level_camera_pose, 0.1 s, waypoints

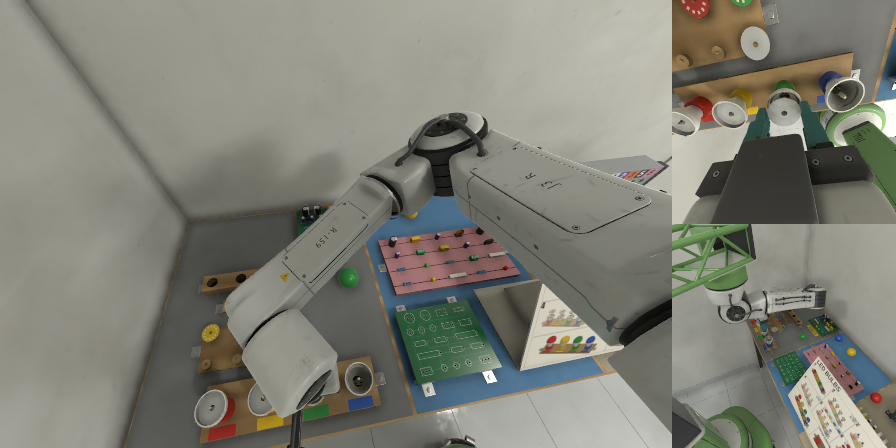R -45 509 51, 0 100 0, 99 0 16, 46. Base. Camera 616, 0 77 64, 100 0 0
R489627263500600500599500516046 B500500500

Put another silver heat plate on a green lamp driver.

R489629263500600500599500517044
